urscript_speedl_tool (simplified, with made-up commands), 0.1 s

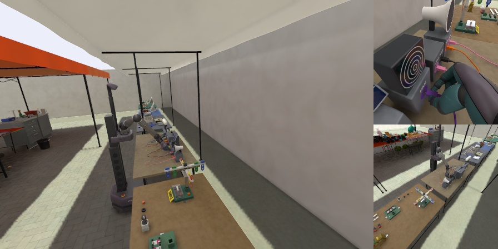R -265 826 1822, 53 83 19, 33 0 -94, 1, tips 14 35 123, 16 56 125, 6 45 63, -10 43 56, -22 41 51. Base. Camera 882, -1 27 96, 100 5 0

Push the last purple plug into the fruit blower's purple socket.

speedl(in_tool([0.000, 0.000, 0.000, 0.00, 0.00, 0.00]), a=5)
rq_move(255)
set_thumb([0.000, 0.000, 0.000])
set_index([0.000, 0.000, 0.000])
set_middle([0.000, 0.000, 0.000])
set_ring([0.000, 0.000, 0.000])
set_little([0.000, 0.000, 0.000])
set_base([0.000, 0.000, 0.00])
